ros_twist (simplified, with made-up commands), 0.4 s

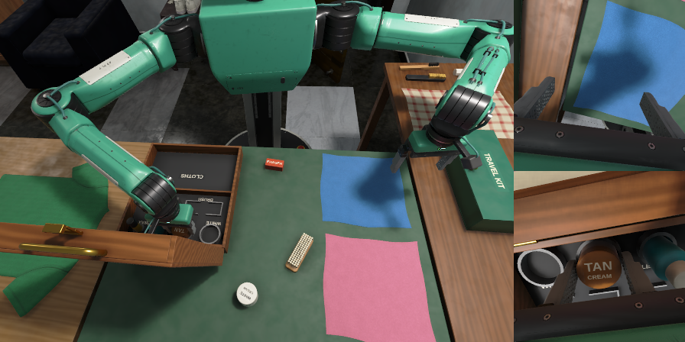R 604 -255 41, 0 -1 -100, -13 -99 1, 56. L 512 395 152, -1 0 -100, 0 -100 0, 110. Base. Camera 908 -3 767, -56 -3 -83, 3 100 -6

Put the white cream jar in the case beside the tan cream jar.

right_twist: {linear: {x: 0.000, y: 0.001, z: 0.025}, angular: {x: 0.00, y: 0.00, z: 0.00}}
right_gripper: {position: 0.065}
left_twist: {linear: {x: 0.000, y: 0.000, z: 0.000}, angular: {x: 0.00, y: 0.00, z: 0.00}}
left_gripper: {position: 0.110}
cmd_vel: {linear: {x: 0.000, y: 0.000}, angular: {z: 0.000}}
